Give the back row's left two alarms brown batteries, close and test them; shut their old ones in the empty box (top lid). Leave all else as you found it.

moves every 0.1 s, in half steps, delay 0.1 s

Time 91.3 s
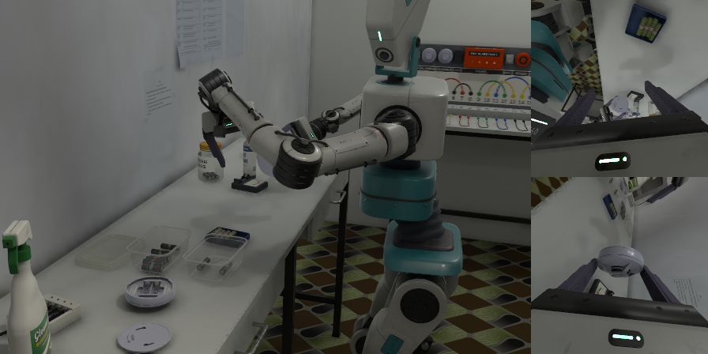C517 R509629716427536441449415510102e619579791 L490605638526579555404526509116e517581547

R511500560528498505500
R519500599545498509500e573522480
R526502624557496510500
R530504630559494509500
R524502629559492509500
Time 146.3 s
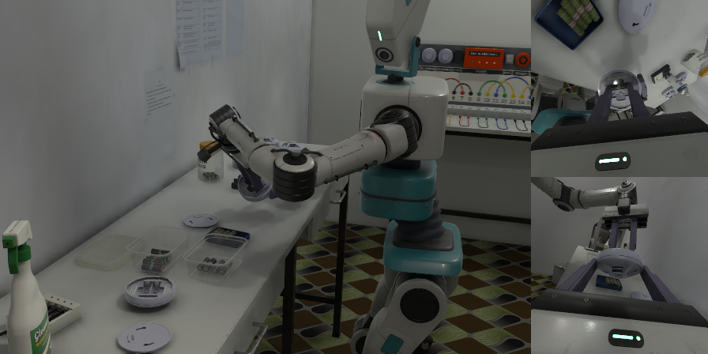C517 R496628652441488420422482560102e587637761 L495626651526578557439467572036e516589550

L496478485496500502520
L494478485
L493478487
L495480487
L495482489
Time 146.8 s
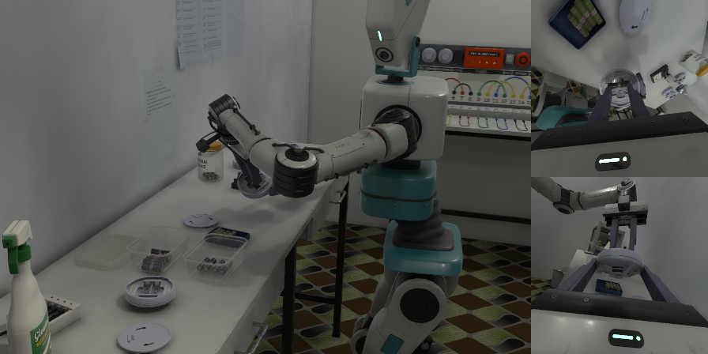C517 R495626650441485420422483560102e587638759 L494621648525579556439468573036e516587549

L497490494
hold
L498500498
hold
L500500500
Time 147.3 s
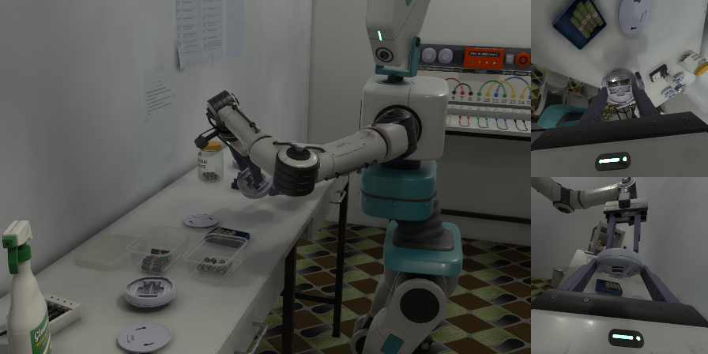C517 R495626650441485420422483560102e587638759 L494619646525579556439468573056e516586549

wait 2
L482498482492496499500
L460500461486490498500
L436514444476482499500
L419534434468476500500
L411542432464474500500e484480520
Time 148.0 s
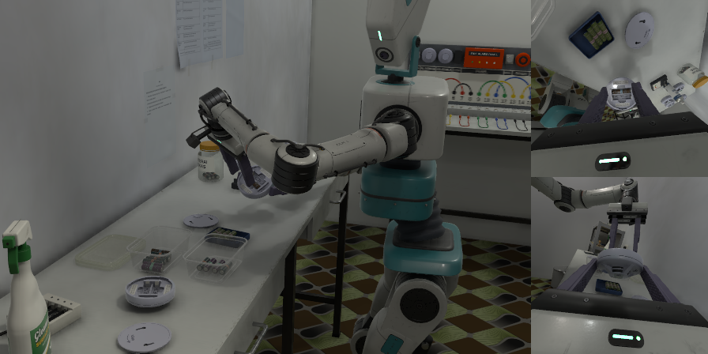C517 R496626650441485420422483560102e587638759 L486620639522584549434476571056e515584549

L409542429464472502500
L408540427465470504500
L408540427467470506500
L407540429467470508500
L409540429467470510500
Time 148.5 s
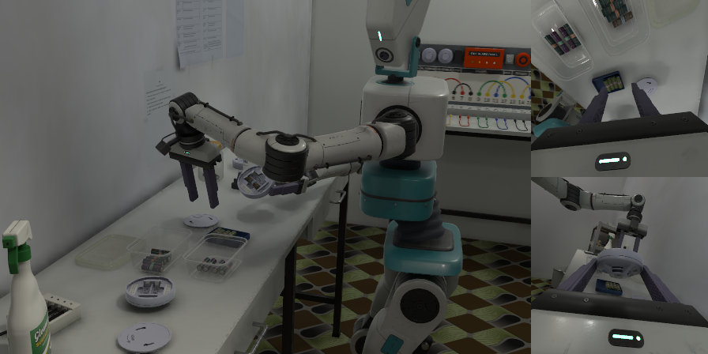C517 R496626650441486420422483560102e587638759 L461631620512596525417496555056e511581556

L417536436471472511500
L430530446475476509500
L450520462481482508500
L468512476489488507500
L483506490
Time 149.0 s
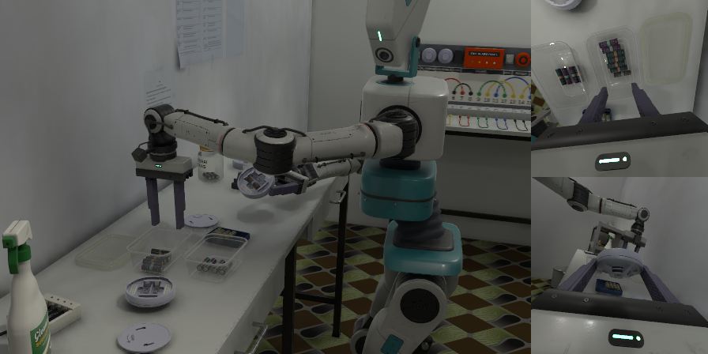C517 R495626650441486420422483560102e587638759 L442639604502600502406501535056e505580566

L494502497
L500500502498500502500
L500500500
hold
hold
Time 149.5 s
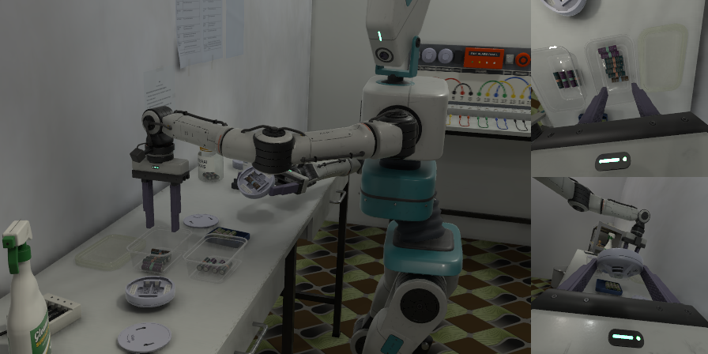C517 R496626650441485420422483560102e587638759 L440640603500600499405500532056e505580567

hold
L494506499504500504478e505496489
L490514499505500509500
L490524497505500511500
L492532499503500508500
L496534500
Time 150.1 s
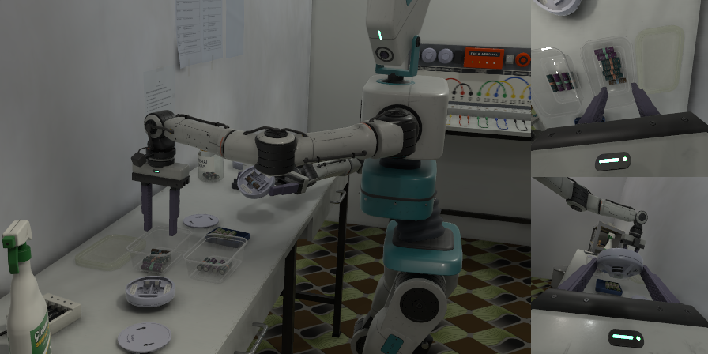C517 R495626650441486420422483560102e587638759 L438643602495600502406494532048e507581563

L498534500502500502500
L500534500
L500530500
L500522502
L500514502500500500511
